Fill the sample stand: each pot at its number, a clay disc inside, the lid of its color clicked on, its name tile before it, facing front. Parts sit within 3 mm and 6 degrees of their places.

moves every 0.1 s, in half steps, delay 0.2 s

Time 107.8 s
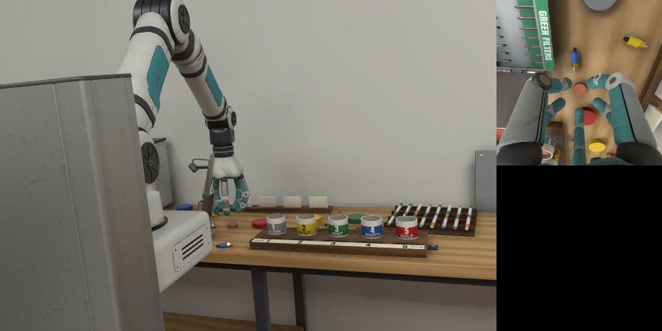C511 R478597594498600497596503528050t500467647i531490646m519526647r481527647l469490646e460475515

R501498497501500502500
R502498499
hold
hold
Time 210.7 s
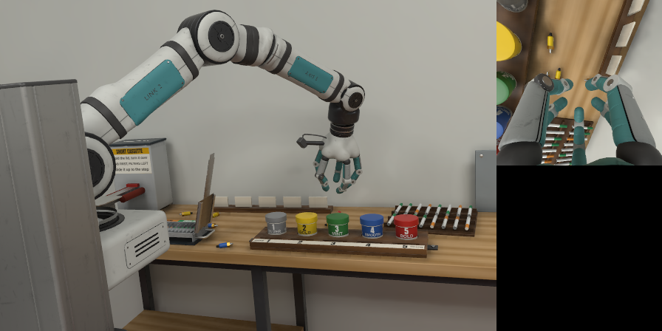C511 R552582580489594532585492552044t500470647i528491647m518524646r482524646l472491646e482486504

R487498529501536506500
R485498530501536506500
R487498529503538505500
R486500532503538505500
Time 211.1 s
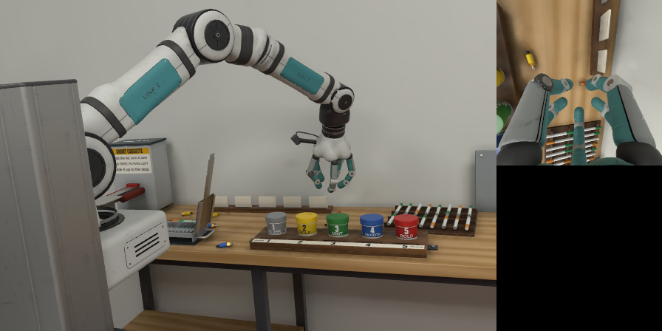C511 R550583587494593535596496526044t500470647i528491647m518524646r482524646l472491646e480485506

R486500532501536506500
R486502532502536508500
R488502533502538508500
R488504533501538506500
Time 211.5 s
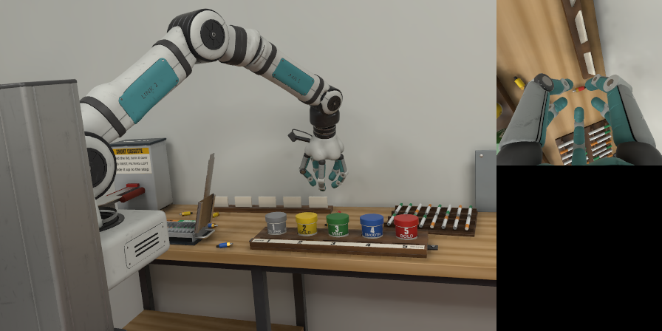C511 R547583594500593537600501498044t500470647i528491647m518524646r482524646l472491646e477485508

R489506535501536506500
R490510537501536506500
R491514536501538506500
R493520535501536506500
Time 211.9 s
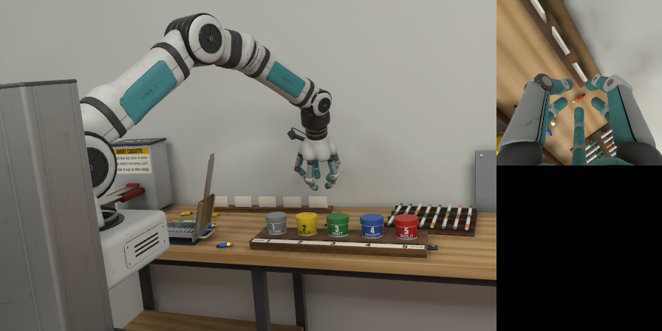C511 R545584602505593537595506471044t500470647i528491647m518524646r482524646l472491646e475486512

R498522532503534505500
R499524522502528503500
R501518513502520503500
R500510507501512502500
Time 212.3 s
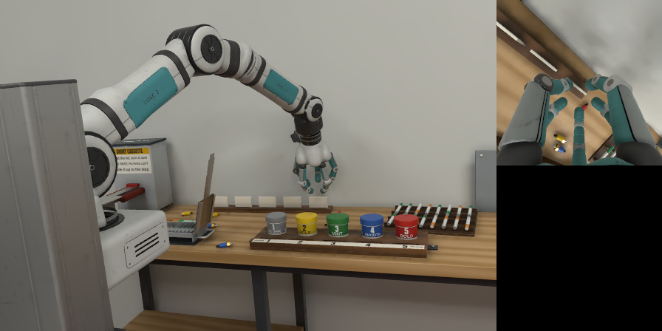C511 R545589609511593536584511447044t500470647i528491647m518524646r482524646l472491646e474491517

R501504502500506500500
R499500498
hold
hold
